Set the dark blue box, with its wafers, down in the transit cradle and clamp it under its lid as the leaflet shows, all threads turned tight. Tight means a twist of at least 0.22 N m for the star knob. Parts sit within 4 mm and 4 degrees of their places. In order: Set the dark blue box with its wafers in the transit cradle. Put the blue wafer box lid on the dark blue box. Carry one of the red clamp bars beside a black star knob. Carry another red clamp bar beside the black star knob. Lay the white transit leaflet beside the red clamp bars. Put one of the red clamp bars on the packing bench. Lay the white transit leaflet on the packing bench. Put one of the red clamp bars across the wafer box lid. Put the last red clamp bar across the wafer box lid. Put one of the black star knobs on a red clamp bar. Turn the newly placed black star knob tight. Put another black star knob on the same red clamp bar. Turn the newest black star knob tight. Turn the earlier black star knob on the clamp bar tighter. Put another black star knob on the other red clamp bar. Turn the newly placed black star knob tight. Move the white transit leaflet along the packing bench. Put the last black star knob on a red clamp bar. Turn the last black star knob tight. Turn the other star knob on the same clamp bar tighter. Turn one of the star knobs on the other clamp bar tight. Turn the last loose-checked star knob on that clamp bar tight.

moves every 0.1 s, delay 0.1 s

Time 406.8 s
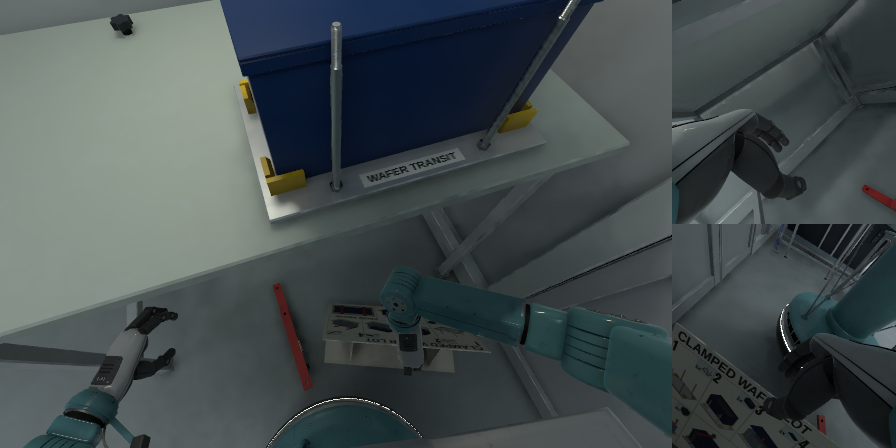C562 R543680266520597516500517401044t515517624i521577625m504576626e587598258 L419647266515589543505542410052t515487624i521419626m504420625e408576164 E492562

hold
hold
hold
R498501498500502501500
R495503495500504502500
R491506491500508504500
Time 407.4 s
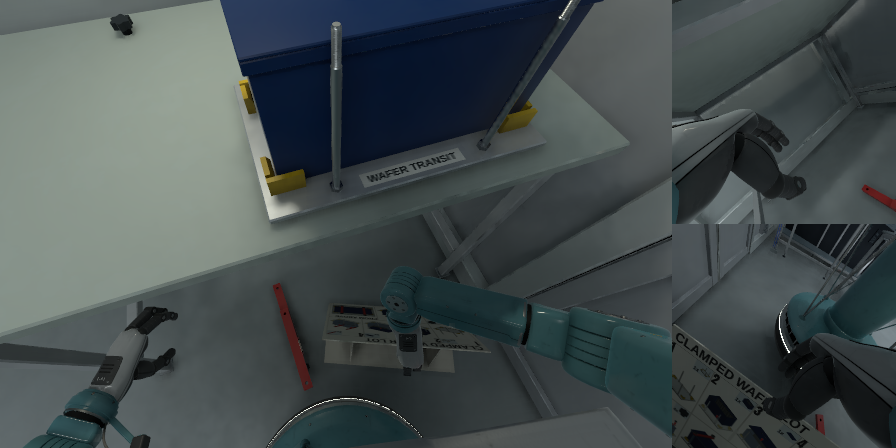C562 R543680266520597516498517401044t515517624i521577625m504576626e587598257 L419647266515589543505542410052t515487624i521419626m504420625e408576164 E492562

R485509486500512507500e503502491
R481510482500516509500e505502488
R477510479500521510500e506503484
R474510479500525511500e506503480
R472509478499529512500e507503476
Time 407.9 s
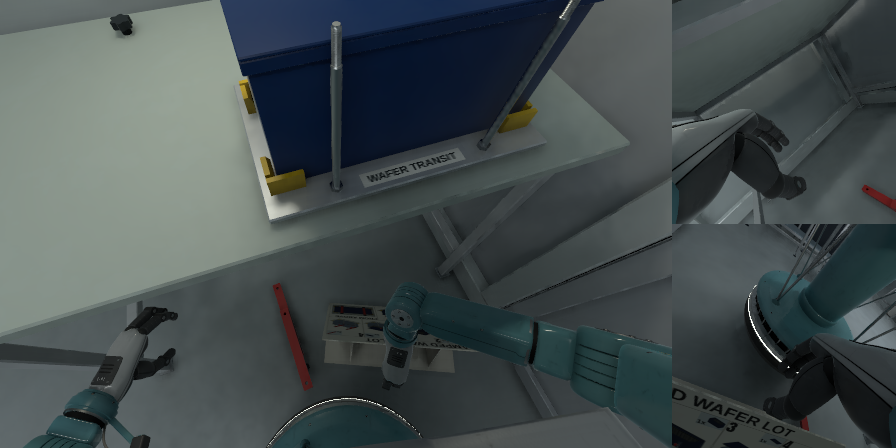C562 R533684257510599512468514406044t515517624i521577625m504576626e588599252 L419647266515589543505542410052t515487624i521419626m504420625e408576164 E492562

R470506479498533513500e507502473
R470504481497537513500e508501471
R472502485496540513500e508500470
R476499490495543512500e509498468
R481497496494545512500e509496467
